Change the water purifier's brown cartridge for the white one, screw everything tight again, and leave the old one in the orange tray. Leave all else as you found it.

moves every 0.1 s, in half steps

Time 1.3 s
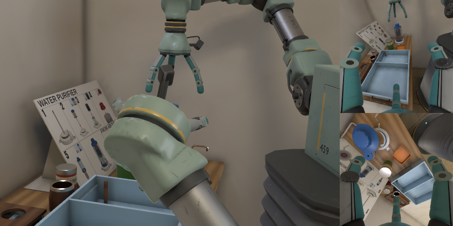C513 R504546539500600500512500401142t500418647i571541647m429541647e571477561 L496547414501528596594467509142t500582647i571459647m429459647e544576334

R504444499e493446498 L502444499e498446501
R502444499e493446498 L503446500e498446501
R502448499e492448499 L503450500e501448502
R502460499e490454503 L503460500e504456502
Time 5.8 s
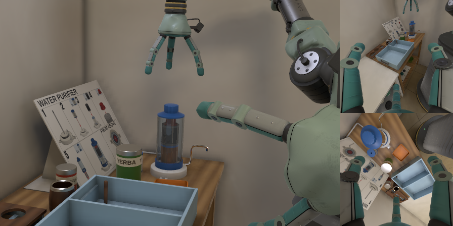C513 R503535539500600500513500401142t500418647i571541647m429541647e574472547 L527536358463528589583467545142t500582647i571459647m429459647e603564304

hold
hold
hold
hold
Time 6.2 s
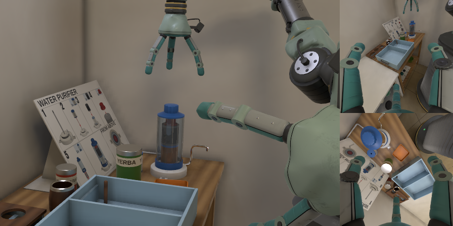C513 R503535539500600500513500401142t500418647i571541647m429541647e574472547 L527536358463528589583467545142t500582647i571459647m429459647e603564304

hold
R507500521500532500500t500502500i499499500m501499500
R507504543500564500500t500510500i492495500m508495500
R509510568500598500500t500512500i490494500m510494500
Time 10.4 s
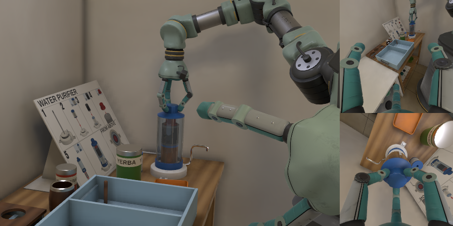C513 R504569571500600500402500521039t500475646i523514646m473515647e570489556 L527536358463528589583467545142t500582647i571459647m429459647e603564304

Rt500521491i475485487m529484486
Rt500523489i473483484m531483483
hold
R503496500500494500500t500522490i474484485m530484484
R503496500500482500500
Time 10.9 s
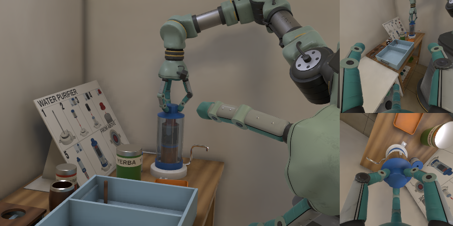C513 R504569571500600500402500519039t500476646i522514646m473515646e570488556 L527536358463528589583467545142t500582647i571459647m429459647e603564304

R503496500500468500500
R503496500500452500500
R503496500500438500500t500521490i476482485m532487484
R504496502500420500500i478480486m533489485e501508504
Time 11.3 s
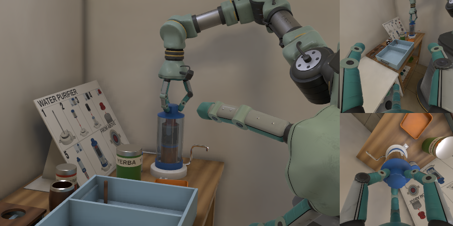C513 R504569570500600500400500494039t500476646i519517646m470512646e570488556 L527536358463528589583467545142t500582647i571459647m429459647e603564304

R504496502500400500500i480479486m534491485
R504496502500380500500
R504496502500366500500
R503496500499360498500i475484485m532486484
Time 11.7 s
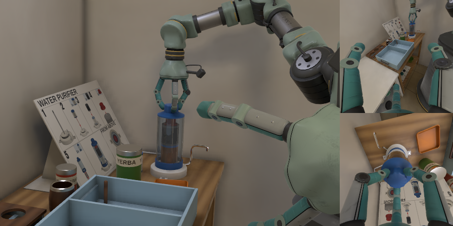C513 R504569572500600501425500434038t500475646i524512646m475517646e571489557 L527536359463528589583467545142t500582647i571459647m429459647e603564304

R503496497499358498500e498510504
R503496497499358498500m529484484
R503496497500358500500
R503496497500358500500
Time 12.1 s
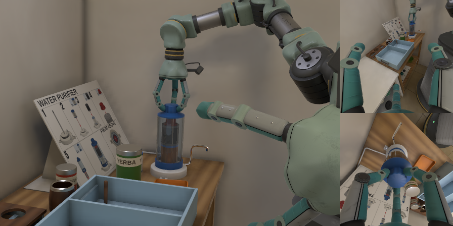C513 R504569572500600500494500400038t500475646i524512646m475516646e571490557 L527536359463528589583467545142t500582647i571459647m429459647e603564304

R502496496500356500500i473486485
R503496495499356498500
R503496495499356498500e494508502
R503496495499358498500
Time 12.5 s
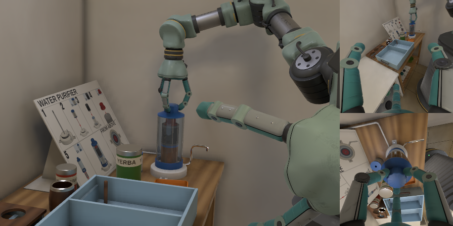C513 R504569572500600500568500426038t500475646i524512646m475515646e571490557 L527536359463528589583467545142t500582647i571459647m429459647e603564304

R503496495500358500500
R503496495500358500500t500523489i471487484m529484484
R505496493500358500500
R505496493499358498500e494506502
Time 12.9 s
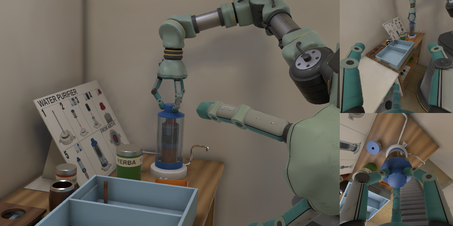C513 R503569572500600500600500496038t500475646i524512646m475515646e571491557 L527536358463528589583467545142t500582647i571459647m429459647e603564304

R505496493499358498500e494506502
R505496493500356500500e497506503
R506496495500356500500e496504501
R506496495500356500500e497502500
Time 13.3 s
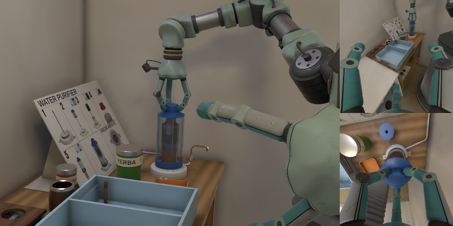C513 R503569571500600500572500569038t500475646i524512646m475516646e571491557 L527536358463528589583467545142t500582647i571459647m429459647e603564304

R506496495500358500500e496502501
R506496495500358500500e497500500
R507496496500358500500i471488484m529483484e496502501
R507496496500358500500e497502500
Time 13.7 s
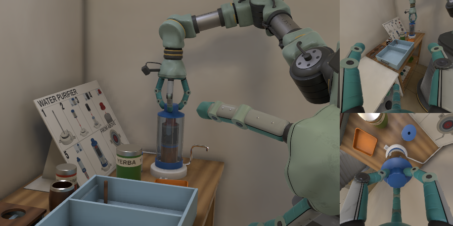C513 R503569571500600500501500600038t500475646i524513646m475516646e571491557 L527536358463528589583467545142t500582647i571459647m429459647e603564304

R507496496502358499500e498504501
R507496496500358500500
R506496498500380500500t500512496i484493494m516490494
R506496498500422500500t500499500i500499500m501500500
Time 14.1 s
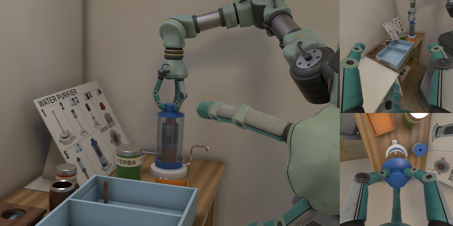C513 R504568571500600500433500574039t500475646i524514646m474516647e571492558 L527536358463528589583467545142t500582647i571459647m429459647e603564304

R504496499500462500500t500498500i501500500m499501500
Rt500497500i502501500m499501500
Rt500497500i503501500m498501500
Rt500492500i506503500m495503500
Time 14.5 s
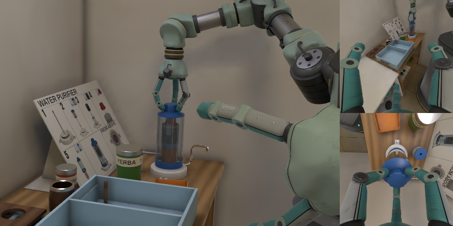C513 R504568571500600500426500567046t500471646i527515647m471517647e571491558 L527536358463528589583467545142t500582647i571459647m429459647e603564304

Rm494503500
Rt500494500m497501500
R504496499500508500500m501499500
R504496499500544500500
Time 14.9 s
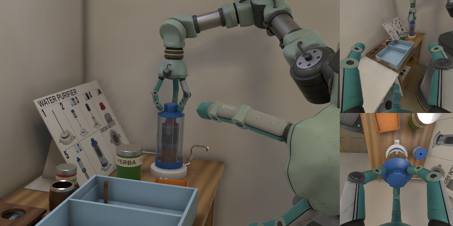C513 R504568571500600500427500568057t500464646i531518647m468519647e571491558 L527536358463528589583467545142t500582647i571459647m429459647e603564304

R503496500500586500500
R503498500500620500500e496502501
R502498499500634500500
R502498499500638500500
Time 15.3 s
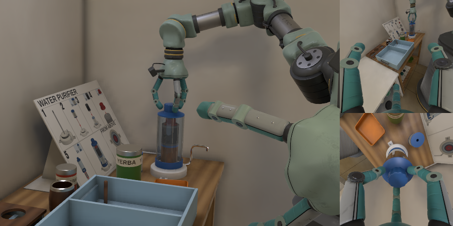C513 R504568571500600500482500598056t500464646i531518647m469518647e571491558 L527536358463528589583467545142t500582647i571459647m429459647e603564304

R503496500500638500500
R503496500501640502500e497502500
R504496499501640502500
R504496499501640502500
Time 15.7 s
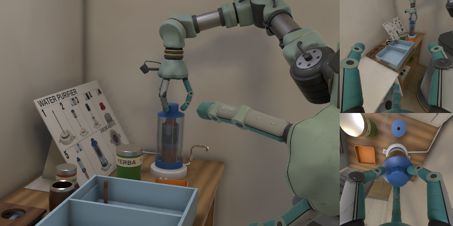C513 R504568571500600500556500583056t500464646i531518647m469518647e571491557 L527536358463528589583467545142t500582647i571459647m429459647e603564304

R504496499500638500500
R503496500500638500500e496502501
R502498499500640500500
R502498499500640500500
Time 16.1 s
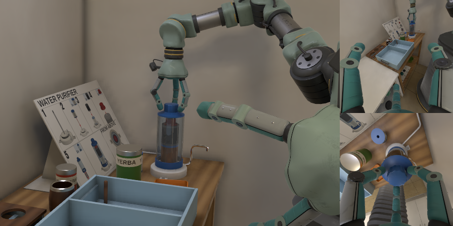C513 R504568571500600500598500519056t500464646i531518647m469518647e571491557 L527536358463528589583467545142t500582647i571459647m429459647e603564304

R504498499500640500500
R504496499500640500500
R504496499500640500500e497502500
R503496500500640500500
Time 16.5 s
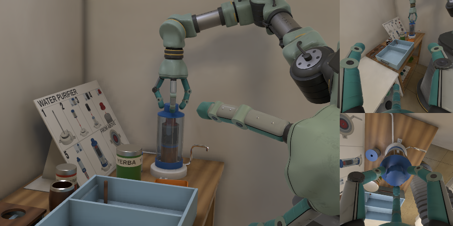C513 R504568571500600500583499444056t500464646i531518647m469518647e571490557 L527536358463528589583467545142t500582647i571459647m429459647e603564304

R503496500501638502500
R503496500500638500500
R503496500500638500500e497500500
R503498500500640500500
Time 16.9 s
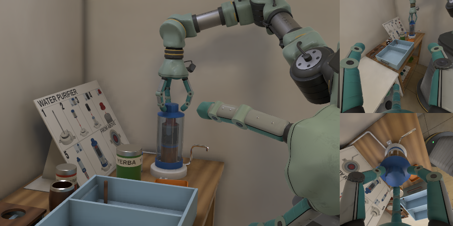C513 R504568571500600500520500402056t500464646i531518647m469518647e571490557 L527536358463528589583467545142t500582647i571459647m429459647e603564304

R503498500500640500500
R503498500500640500500
R504496499500640500500e496498498
R503496497500640500500
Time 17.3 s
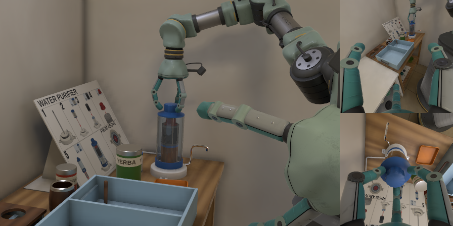C513 R504568571500600500445500416056t500464646i531518647m469518647e570490557 L527536358463528589583467545142t500582647i571459647m429459647e603564304

R503496497500640500500
R502496499500640500500
R503496500500640500500e497500500
R503496500500638500500
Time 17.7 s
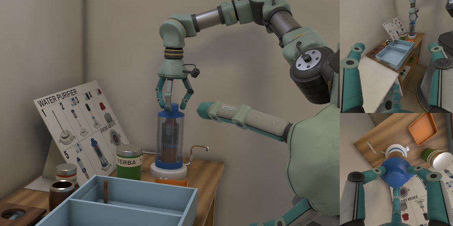C513 R504568571500600500402500480056t500464646i531518647m469518647e570489556 L527536358463528589583467545142t500582647i571459647m429459647e603564304

R503498500500632500500t500504500i496498500m504497500
R503498500500594500500t500512500i489494500m511493500
hold
Rt500502499i496498498m505497498
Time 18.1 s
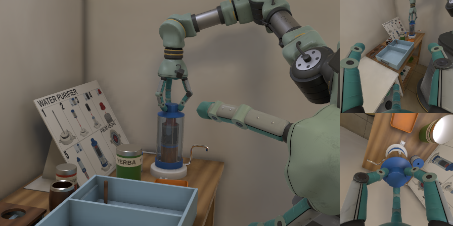C513 R504568571500600500404500529042t500472647i525514647m475516648e570489556 L527536358463528589583467545142t500582647i571459647m429459647e603564304

Rt500507496i489494494m513491493
Rt500516492i478488488m524485486
Rt500521490i473485484m529482482
Rt500521490i473485484m529482482
Rt500521490
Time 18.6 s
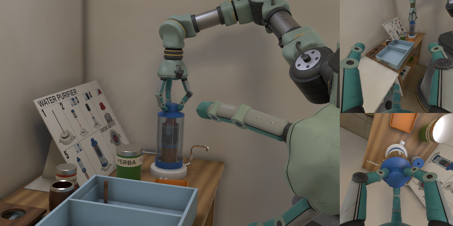C513 R504569571500600500405500530039t500473645i523513645m476515646e570489556 L527536359463528589583467545142t500582647i571459647m429459647e603564304

R506494498500476500500m529481482
R506494498500432500500
R506494498500388500500
R506492498500362500500e501508504
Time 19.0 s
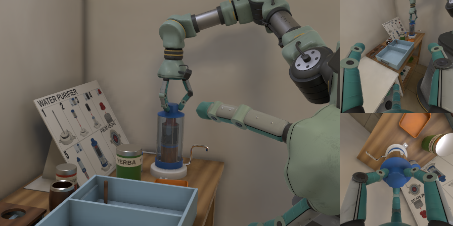C513 R504569571500600500400500493039t500473645i523513645m475514646e570489556 L527536358463528589583467545142t500582647i571459647m429459647e603564304

R506492498500354500500
R504494499500352500500
R504494499500350500500
R504492499500350500500
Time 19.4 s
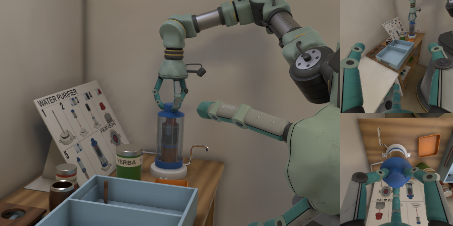C513 R504569571500600500438500422039t500473645i523513645m475514646e571489557 L527536359463528589583467545142t500582647i571459647m429459647e603564304

R503492497500350500500e497508503
R503492497500352500500
R503494497500352500500
R503494497500352500500
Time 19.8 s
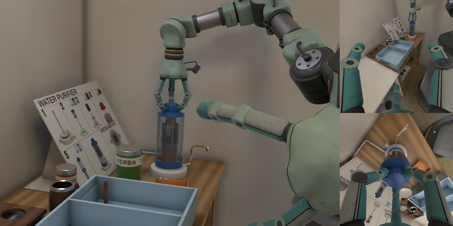C513 R504568571500600500516500401039t500472645i523513645m475513646e571490557 L527536359463528589583467545142t500582647i571459647m429459647e603564304

R503494497500350500500
R503492497500350500500e497506503
R502492496500350500500
R502494496500352500500t500522490i474487485m530484482
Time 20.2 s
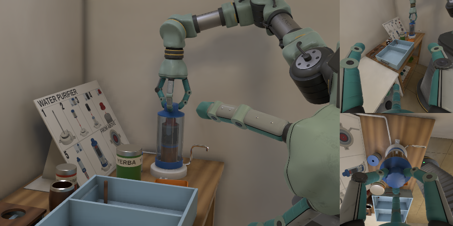C513 R504568572500600500584500446039t500472645i523512645m475513646e571491557 L527536359463528589583467545142t500582647i571459647m429459647e603564304

R502494496500352500500
R502492496500352500500
R503492495500350500500e494504502
R503492495500350500500e497506503
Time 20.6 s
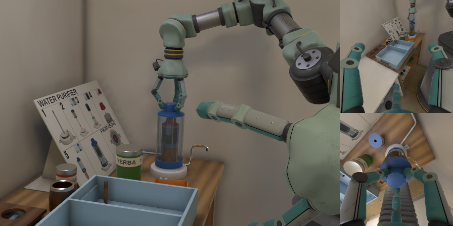C513 R504568572500600500597500525039t500473645i523513645m476514646e571490557 L527536359463528589583467545142t500582647i571459647m429459647e603564304

R503494495500350500500e497506503
R503494495500352500500
R505492493500352500500m529482482
R505492493500352500500
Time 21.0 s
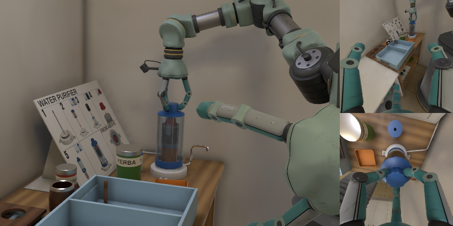C513 R503568572500600500547500588039t500473645i523513645m476514646e571491557 L527536359463528589583467545142t500582647i571459647m429459647e603564304

R505492493500350500500e496504501
R506492495500350500500e494506502
R506492495500350500500e497506503
R506492495500352500500e496502501
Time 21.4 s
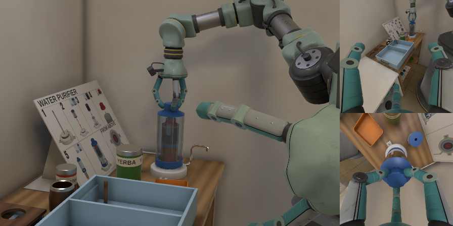C513 R503568571500600500465500594039t500473645i523513645m476514646e571491557 L527536359463528589583467545142t500582647i571459647m429459647e603564304

R506494495500376500500t500511496i486492494m516490493e494500499
R505494496500418500500t500499500i500499500m501500500e494500499
R506494498t500498500i501500500m499500500
Rt500497500i502501500m499501500
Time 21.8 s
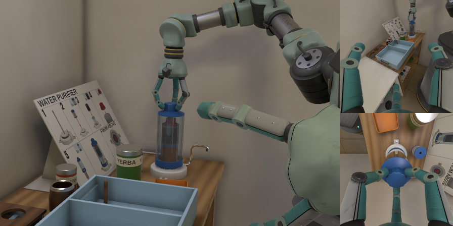C513 R504568571500600500427500569043t500472645i525515646m473516647e571491557 L527536358463528589583467545142t500582647i571459647m429459647e603564304

Rt500496500i503501500m498501500
Rt500497500m498501499
hold
Rt500499501i502501500m498501500
R503496500500508500500t500498501i503501500m498501500
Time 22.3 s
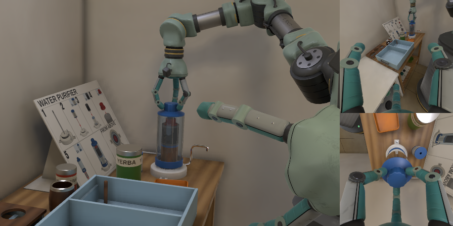C513 R504568571500600500427500569049t500468645i528516646m471517646e571491558 L527536358463528589583467545142t500582647i571459647m429459647e603564304

R503496500500544500500t500497501i503502500
R502496499500588500500t500497501
R503496497500622500500i502501501m499500501e497502500
R504496499500636500500
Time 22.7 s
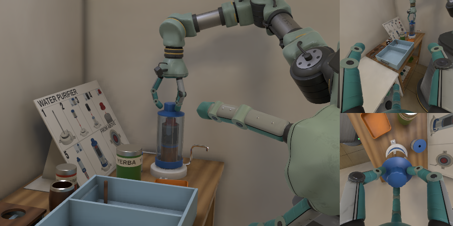C513 R504568571500600500457500590055t500465647i530518646m470518646e571491557 L527536358463528589583467545142t500582647i571459647m429459647e603564304

R504498499500640500500t500499500
R503498500500642500500
R503498500500642500500e497502500
R504496499500636500500t500504500i496498500m504497500
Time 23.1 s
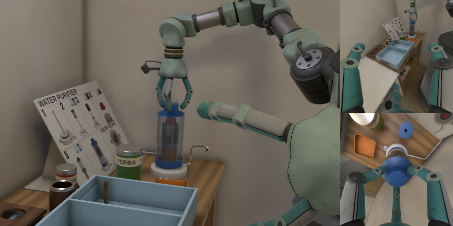C513 R504568571500600500534500594056t500464647i532518647m469518647e571491557 L527536358463528589583467545142t500582647i571459647m429459647e603564304

R504496499500598500500t500512500i489494500m511494500
Rt500512500i489494500
Rt500503499i495497498m506497498
Rt500508496i486493493m512493494
